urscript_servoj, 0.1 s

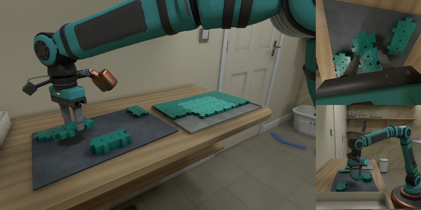R joints -35 21 81 0 77 103, 721 462 74, 0 0 -100, 93 38 0, 55. Camera 177 508 316, 77 -52 -36, -57 -82 -2
servoj([-0.6092, 0.3686, 1.4218, 0.0028, 1.3450, 1.7947])
rq_move(129)

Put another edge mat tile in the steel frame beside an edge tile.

servoj([-0.5536, 0.2867, 1.5336, -0.0022, 1.3186, 1.3190])
rq_move(151)
